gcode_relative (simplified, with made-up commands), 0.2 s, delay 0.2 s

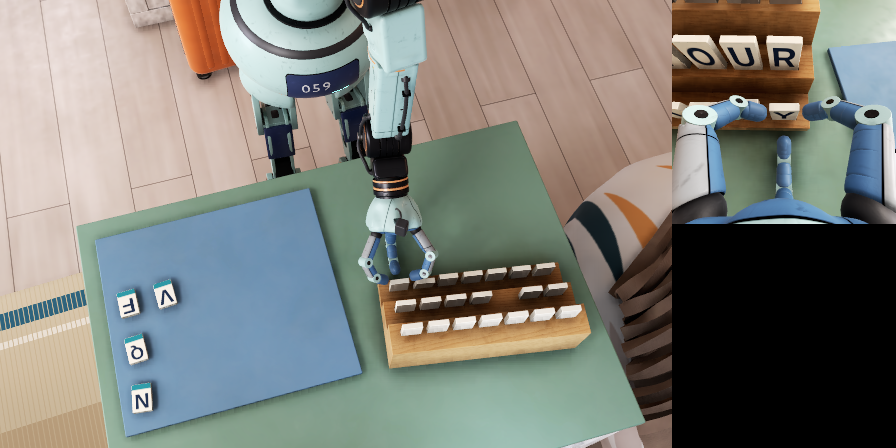R 528 20 40, 78 -11 -62, -42 -82 -39, 43, tips 0 -29 132, 26 15 133, -25 15 133. Base. Camera 939 -200 1291, -39 10 -91, 26 97 0

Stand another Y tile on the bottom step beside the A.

G91 G1 X0.0 Y0.0 Z0.0 A0.1 B-0.1 C0.1 S42.4
M100 (thumb) 0.0 3.8 0.0
M100 (index) -2.0 -1.4 0.0
M100 (middle) 1.6 -1.4 -0.3
